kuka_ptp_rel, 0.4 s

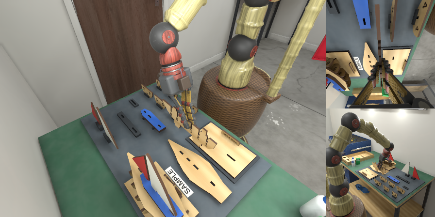R joints -9 -4 31 99 31 56 -106, 497 196 913, -5 43 -90, -99 -11 0, 5. Torso joints 51. Base. Camera 765 501 1361, -36 -63 -69, -85 52 -4

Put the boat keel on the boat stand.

PTP_REL {A1 -9.99, A2 -4.33, A3 0.90, A4 4.73, A5 1.70, A6 -5.31, A7 7.42}
GRIP(0.1)
